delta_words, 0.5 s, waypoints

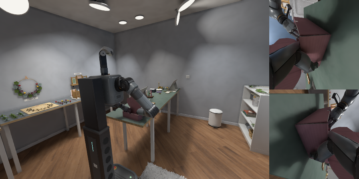R 75 619 1319, 41 73 55, -81 1 58, 3, tips 17 33 123, 24 53 124, 6 52 124, -13 53 120. L -117 614 1457, 38 68 63, -81 -9 58, 11, tips 17 -35 122, 25 -62 123, 6 -63 122, -14 -64 120. Base. Camera 649, -1 20 98, 100 4 0

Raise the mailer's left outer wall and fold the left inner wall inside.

R right 1 down 1 away 1 tipaway 1 close 3t500499500i500501500m500501500r500501500 L left 3 down 9 near 2 tipnear 1 cw 1 tipright 1 open 29t500518502i502483502m500485502r499485501 B500500501
